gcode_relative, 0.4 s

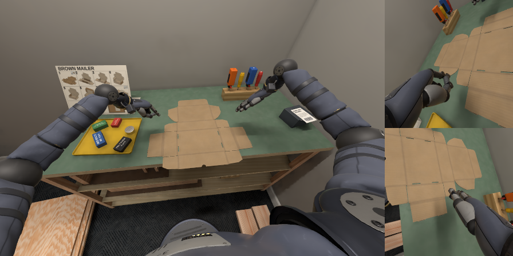R 509 -438 1042, -34 -25 -91, 72 55 -42, 30, tips 56 104 74, 27 143 97, 4 153 102, -18 145 97, -39 121 88. L 627 93 1016, 0 0 -100, -61 79 0, 0, tips 33 -78 94, 28 -106 124, 6 -40 64, -10 -38 59, -22 -38 55. Base. Head -13 49. Camera 126 -18 1475, 64 -15 -75, -23 -97 0

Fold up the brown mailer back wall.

T1 G91 G1 X-1.8 Y4.4 Z-71.3 A0.0 B0.0 C0.0 S29.8
T1 M100 (little) -0.6 2.7 -2.4
T2 G91 G1 X-3.2 Y5.6 Z-70.2 A0.0 B-0.4 C0.0 S0.0
